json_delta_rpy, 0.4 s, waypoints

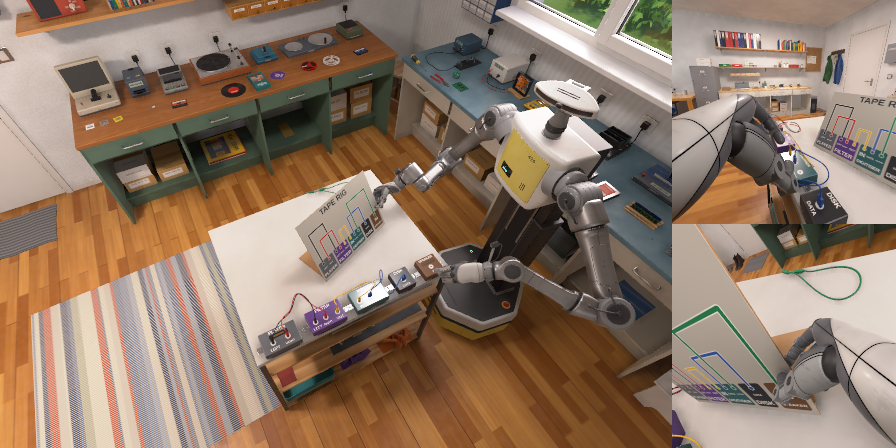R 625 -207 101, 64 65 -41, 45 -75 -48, 0, tips 19 45 122, 21 59 123, 7 48 68, -11 46 60. L 562 251 252, 38 -60 -71, -92 -15 -37, 14, tips 16 -29 122, 17 -73 124, 7 -47 80, -11 -44 71. Base. Camera 1108 791 1408, -17 -58 -79, -95 30 -2

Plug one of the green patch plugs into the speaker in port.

{"right": {"position": {"x": -32.4, "y": 73.2, "z": -0.8}, "rotation": {"roll": 0.0, "pitch": -0.1, "yaw": -11.3}, "thumb": {"thumb_x": 1.5, "thumb_y": 17.0, "thumb_z": -9.0}, "index": {"index_x": 1.8, "index_y": -16.5, "index_z": -9.6}, "middle": {"middle_x": 0.0, "middle_y": -0.2, "middle_z": 0.0}, "ring": {"ring_x": 0.0, "ring_y": -0.4, "ring_z": 0.3}}, "left": {"position": {"x": -0.1, "y": 0.6, "z": -0.1}, "thumb": {"thumb_x": -0.1, "thumb_y": 0.4, "thumb_z": -0.2}, "index": {"index_x": 0.0, "index_y": 0.3, "index_z": -0.2}, "middle": {"middle_x": 0.0, "middle_y": -0.1, "middle_z": -0.7}, "ring": {"ring_x": 0.0, "ring_y": 0.0, "ring_z": -0.3}}, "base": {"forward": 0.0, "left": -0.1, "turn_left": 0.0}}
